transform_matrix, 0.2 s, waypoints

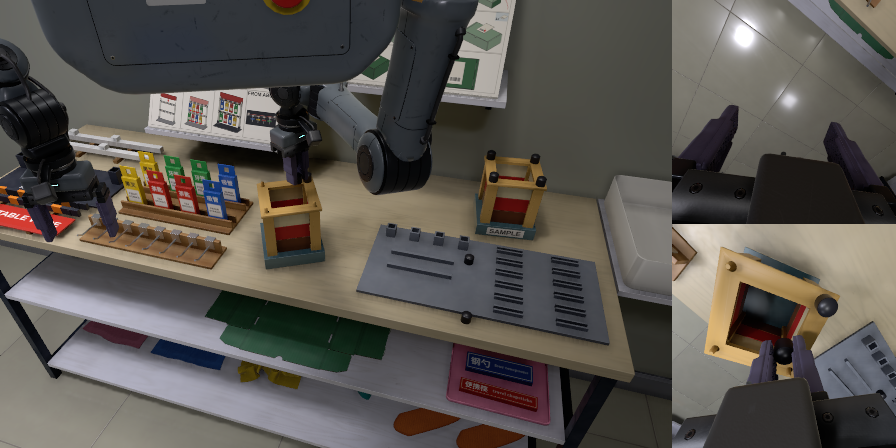R 377 -63 988, 0 0 -100, 59 -81 0, 21. L 150 320 1050, 0 0 -100, 0 -100 0, 94. Base. Camera -544 -45 1555, 79 -9 -61, -12 -99 -1
right matrix: 0.805 0.593 -0.004 0.377 0.593 -0.805 -0.003 -0.063 -0.005 0.000 -1.000 0.988; gripper: 0.021
left matrix: 1.000 0.000 0.001 0.150 0.000 -1.000 0.001 0.320 0.001 -0.001 -1.000 1.050; gripper: 0.094
base: 0.000 0.000 0.000

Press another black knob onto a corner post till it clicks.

right matrix: 0.806 0.593 -0.002 0.402 0.593 -0.806 0.001 -0.018 -0.001 -0.002 -1.000 1.002; gripper: 0.000
left matrix: 1.000 0.000 0.000 0.150 0.000 -1.000 0.000 0.320 0.000 0.000 -1.000 1.050
